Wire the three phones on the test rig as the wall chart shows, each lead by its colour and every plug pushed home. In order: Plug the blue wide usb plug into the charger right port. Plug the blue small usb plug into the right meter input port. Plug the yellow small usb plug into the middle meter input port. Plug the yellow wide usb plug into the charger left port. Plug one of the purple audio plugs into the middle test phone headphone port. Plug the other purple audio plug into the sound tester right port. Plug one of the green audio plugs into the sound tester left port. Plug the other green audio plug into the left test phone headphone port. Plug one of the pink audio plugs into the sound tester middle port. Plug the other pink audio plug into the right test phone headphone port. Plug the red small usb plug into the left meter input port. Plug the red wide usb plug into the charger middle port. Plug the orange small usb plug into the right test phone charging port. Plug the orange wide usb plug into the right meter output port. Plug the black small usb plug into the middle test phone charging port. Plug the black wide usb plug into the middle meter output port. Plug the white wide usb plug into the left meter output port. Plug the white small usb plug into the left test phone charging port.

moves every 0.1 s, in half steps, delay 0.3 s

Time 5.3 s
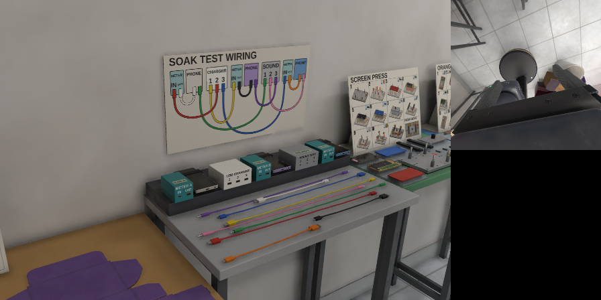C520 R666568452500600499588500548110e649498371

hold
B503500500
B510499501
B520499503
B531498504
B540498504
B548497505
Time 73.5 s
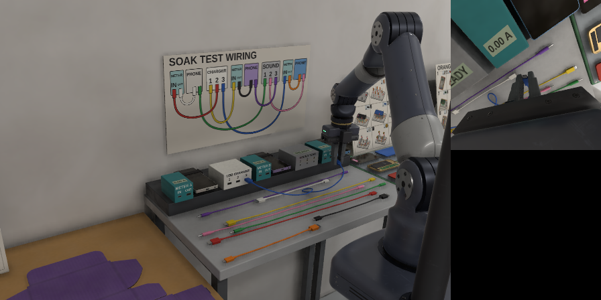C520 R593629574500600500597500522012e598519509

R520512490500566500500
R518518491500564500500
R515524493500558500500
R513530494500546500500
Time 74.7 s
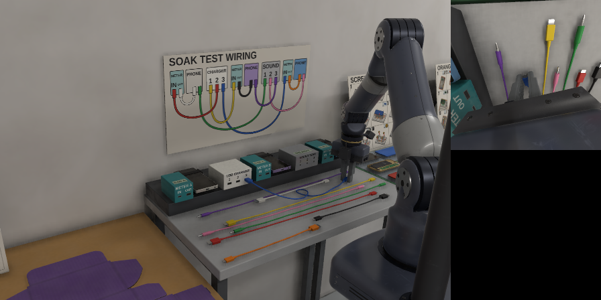C520 R600643571500600499574500432012e602523513

hold
R501498498500500500515
R501498498500500500504
hold
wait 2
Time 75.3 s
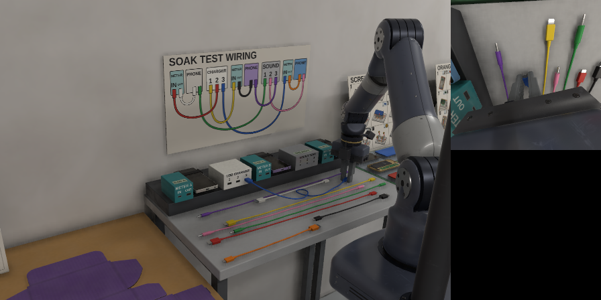C520 R600643571500600499573500432013e602523513

R500486500
R500468500
R501444498
R501430498500500500524
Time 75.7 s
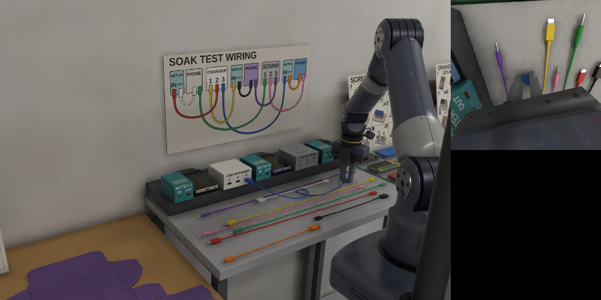C520 R600643571500600499573500432016e602523513

R501440498
R501464498500500500500
R500480500
hold
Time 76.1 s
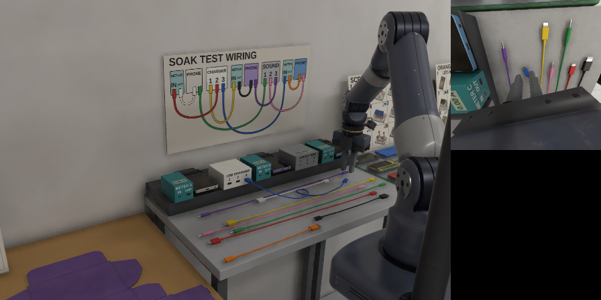C520 R600632571500600499573500432020e602518508

R500496500
hold
hold
hold
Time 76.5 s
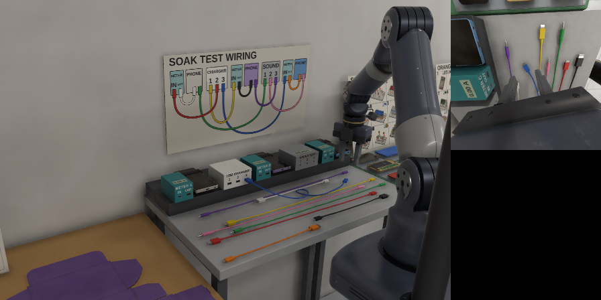C520 R600627571500600499573500432040e602516505

R501508498500496500479
R499518496500490500500
R497534490500480500500
R494546487500474500500
R495550490500478500500
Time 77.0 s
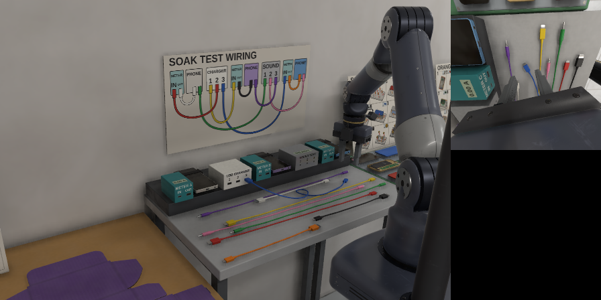C520 R600627571500600499574500433039e602516505

R498542495502486501500
R499534496502492501500
R499528497
R501518498
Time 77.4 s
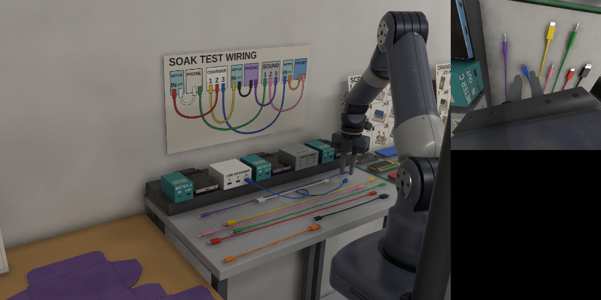C520 R599636569500600499584499445019e602519509

R500508500500500500481
hold
hold
hold
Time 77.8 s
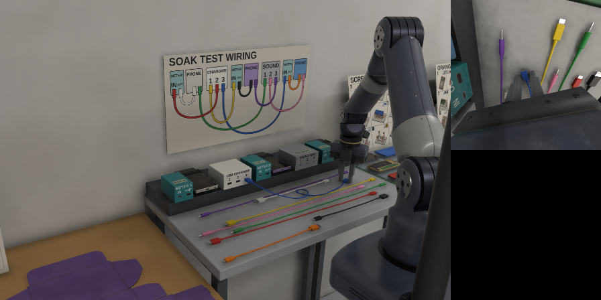C520 R599643569500600500586500448019e601522512

R500500500
R500490500500498500500
R501474498500494500500
R499448497500488500500
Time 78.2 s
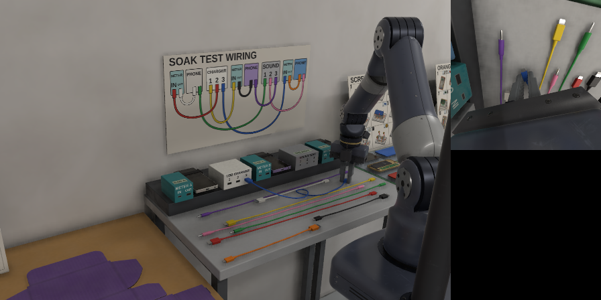C520 R599643569500600500586500448011e601522512

R499428497500478500500
R496424501500460500500
R494432500500442500500
R491456501500434500500
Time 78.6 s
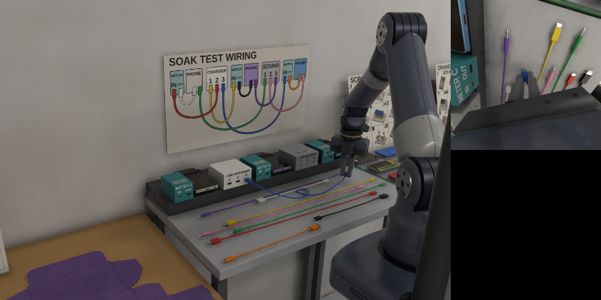C520 R599635569500600500589500455011e601519509

R491478501500432500500
R489494502500432500500
R487502506500434500500
R485508514500440500500
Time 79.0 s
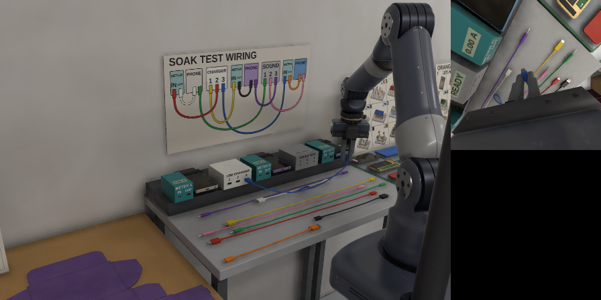C520 R597623569500600500600500497011e601514502

R480512521500448500500
R478520526500466500500
R479524531502484501500
R483520526502494501500
